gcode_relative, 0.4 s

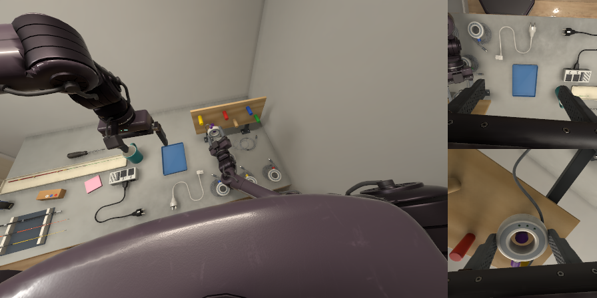R 602 -64 979, 99 11 -2, -10 78 -61, 74. L 409 176 1243, 0 0 -100, 0 100 0, 110. Camera 122 -12 1639, 49 -10 -87, -21 -98 0

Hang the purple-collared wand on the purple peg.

T1 G91 G1 X16.3 Y0.8 Z-0.5 A14.6 B1.0 C-1.3 S64.5
